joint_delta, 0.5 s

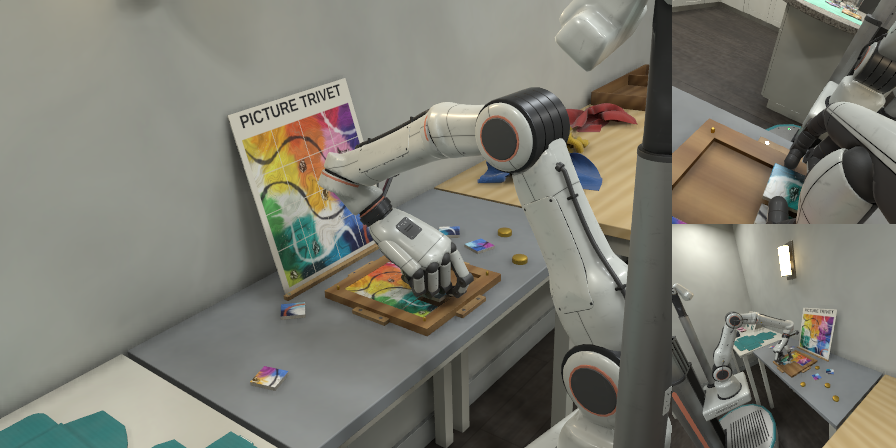R joints -2 21 95 -60 124 137, 491 -87 844, 4 -26 -97, -99 -17 0, 24, tips 24 35 155, 24 97 157, 9 64 88, -14 61 79, -31 60 72. Torso joints 334. Base. Camera -380 777 1528, 74 -54 -40, -62 -78 -8

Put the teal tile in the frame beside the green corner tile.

R502508499509494513485t500507498i501493497m500500500r500500499l501500500 B500500500
